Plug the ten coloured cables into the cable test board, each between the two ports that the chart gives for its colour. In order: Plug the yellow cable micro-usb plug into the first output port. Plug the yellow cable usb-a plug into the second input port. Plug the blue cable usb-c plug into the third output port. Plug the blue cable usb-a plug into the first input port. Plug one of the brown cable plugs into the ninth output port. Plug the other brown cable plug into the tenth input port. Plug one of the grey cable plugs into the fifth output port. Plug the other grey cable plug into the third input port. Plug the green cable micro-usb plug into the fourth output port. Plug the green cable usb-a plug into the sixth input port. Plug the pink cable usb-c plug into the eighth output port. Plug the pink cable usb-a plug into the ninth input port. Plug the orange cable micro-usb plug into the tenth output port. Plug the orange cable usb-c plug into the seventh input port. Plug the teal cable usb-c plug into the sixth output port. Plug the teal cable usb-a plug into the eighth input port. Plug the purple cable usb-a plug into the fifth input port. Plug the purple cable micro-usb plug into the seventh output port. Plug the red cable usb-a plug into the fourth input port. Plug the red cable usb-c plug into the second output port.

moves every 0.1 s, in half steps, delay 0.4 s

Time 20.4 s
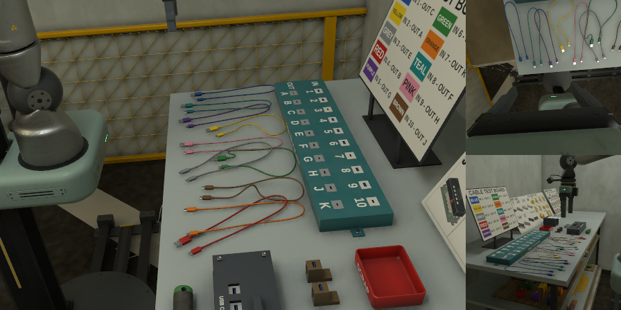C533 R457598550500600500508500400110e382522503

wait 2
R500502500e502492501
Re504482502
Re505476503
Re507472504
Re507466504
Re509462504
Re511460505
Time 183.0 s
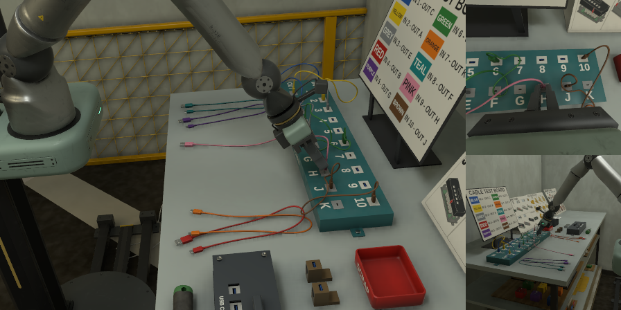C533 R539651466558581497507491401010e448533474

R501514498502500505500
R501518498501500507500
R503520499
R501518498500500504500
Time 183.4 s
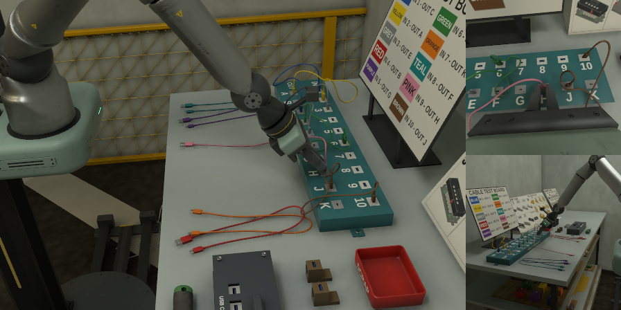C533 R539651465562579504508500400010e445536463

hold
hold
hold
hold
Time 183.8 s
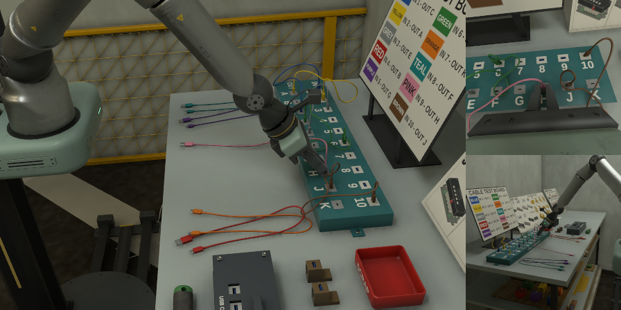C533 R539652465560580505508500400010e445537462

R500512500499500502500
R500506500500500500500
R500500500500500500500
R500496500500500500500
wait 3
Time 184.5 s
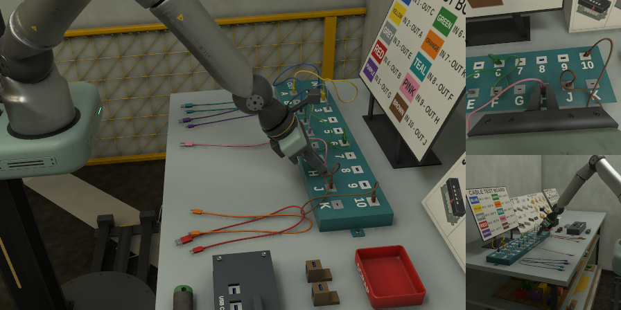C533 R539652465561579505508500400010e445537462

hold
hold
R500498500499500497520
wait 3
R496494498
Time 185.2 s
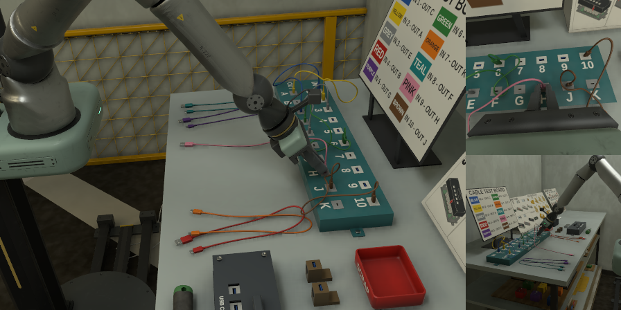C533 R539652465560580505508500400010e445536463

R494482499
R489466499
R482452500501500503500
R468444507502502510500
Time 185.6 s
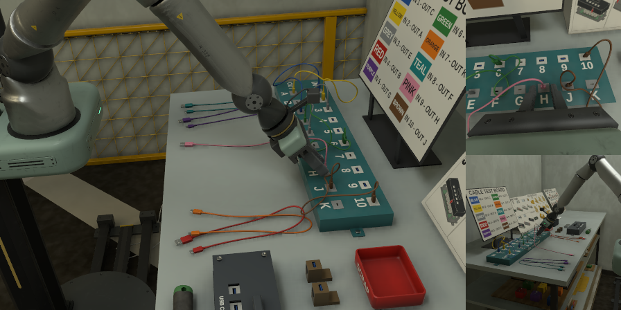C533 R538651465561579504508499400030e444536463

R458442517502502519500
R443444534503502535500
R428448547505502549500
R418458558504504560500
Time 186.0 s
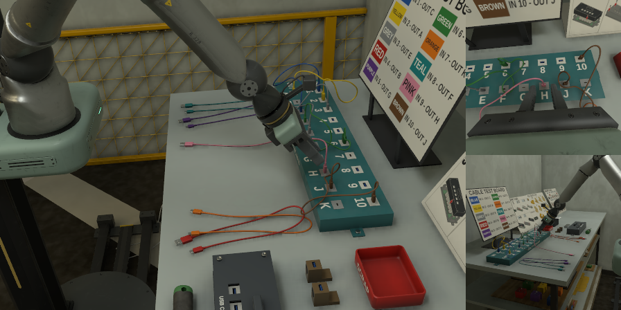C533 R534641466559581505507500400030e437529463

R411474563503506566500e506490528
R406498570503506571500
R401520570501506574500
R400538571501508576500
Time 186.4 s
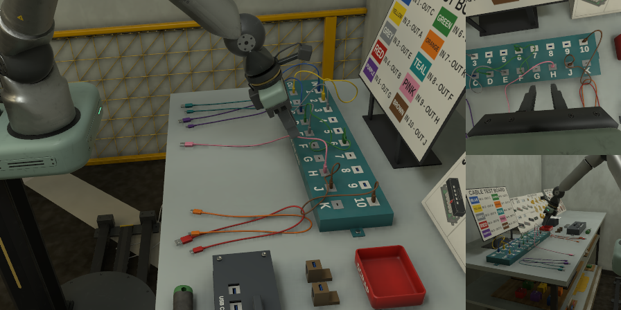C533 R517630477523597506503505400030e429521467

R400550571501508576500
R406560565499506571500
R417564560498504564500
R431564551500502554500e573584507
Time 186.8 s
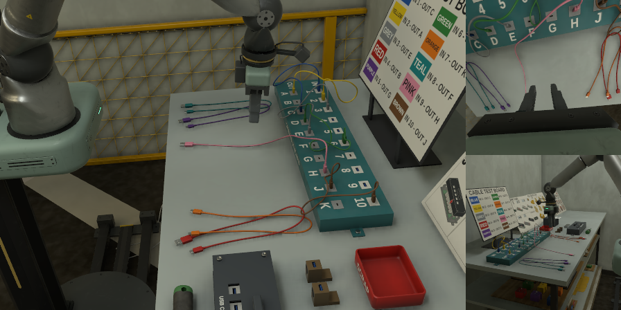C533 R498633490477597506496506400030e438525472

R445560540501500543500e561580503
R460546527501500530500
R475530519500500518500
R489514508500500509500
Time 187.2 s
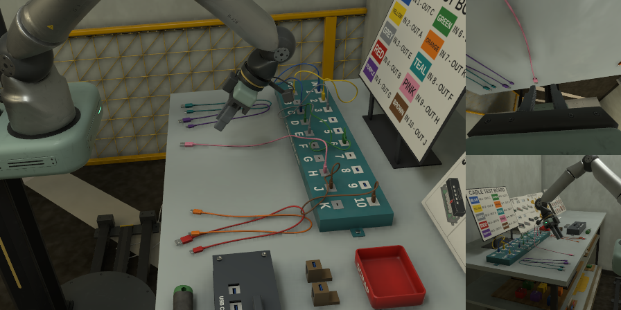C533 R480646503435576507491501400030e455541475

hold
hold
hold
hold
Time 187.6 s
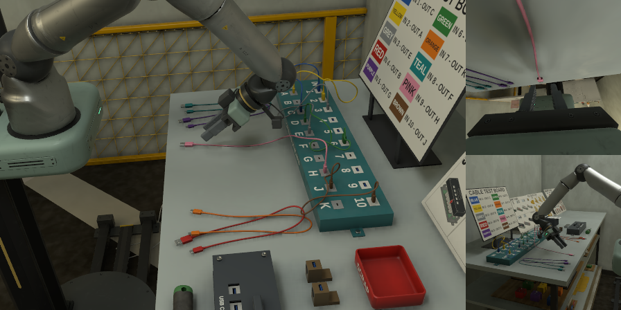C533 R474653507424564507491500400030e462551476

R489504504501500503500
R474510507500502504500
R461516512500504509500
R454520513501504512500
R467524508500502509500
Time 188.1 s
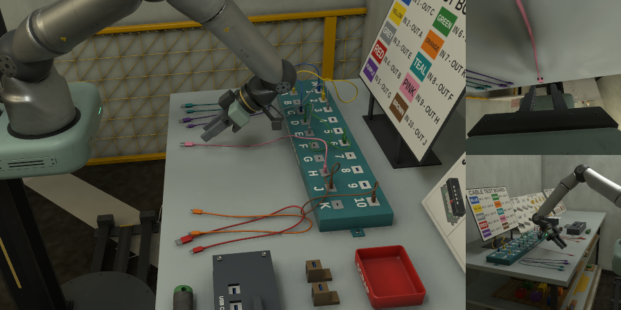C533 R473654507423564507491500400030e462551476

R482524505500500504500
R492518503
R497512501
hold
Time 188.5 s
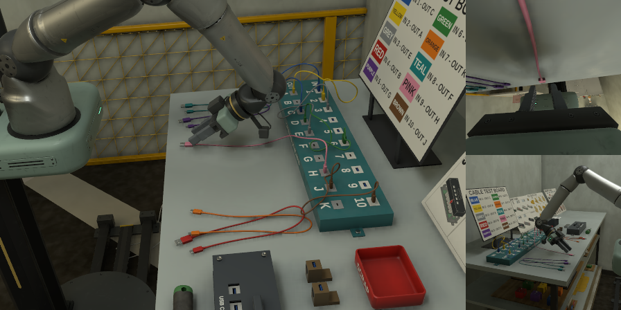C533 R464659510419558509488499401030e463553476

hold
hold
R500500500500500500470
hold
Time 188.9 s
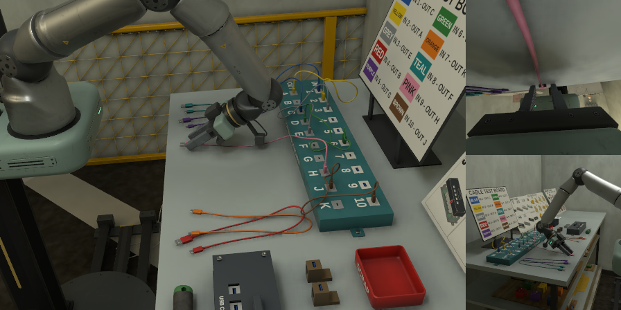C533 R464661510419557509489500401030e464555476

hold
hold
hold
hold
R500490500500500500505
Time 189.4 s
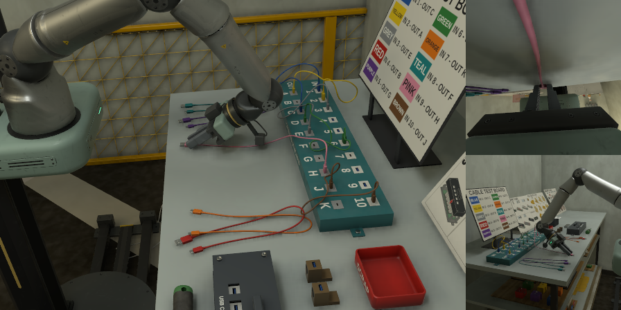C533 R464661510419557509489500401014e464555476

R503478499498502499500
R508462493493508496500
R514450485482514496500e473454500
R526446470465526490500e466444506
R538448459453538486500
R543450452448544483500
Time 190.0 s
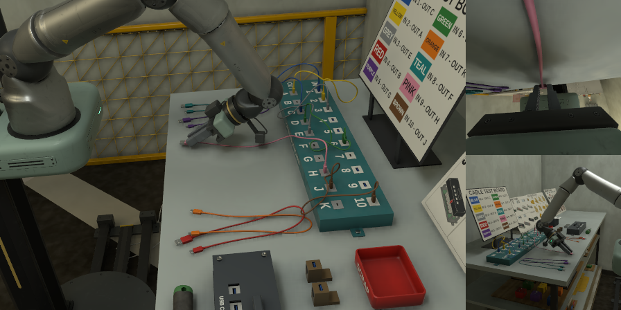C533 R465656509420559510486497401014e462551476

R544454450446548483500
R544464450449552482500
R543476452452556481500
R544490455454558480500
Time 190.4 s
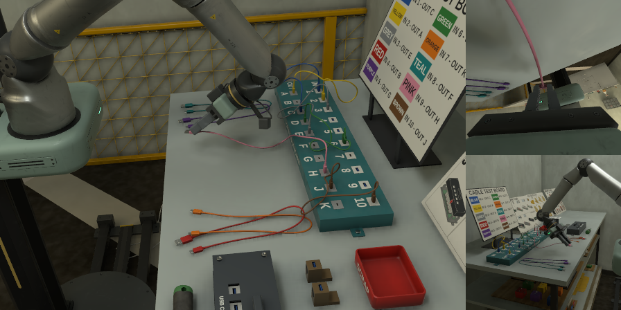C533 R472645501428569509460470414014e454538479

R541500458456558481500
R541504458459560480500
R541504458461562479500
R541502458466564479500e489488504
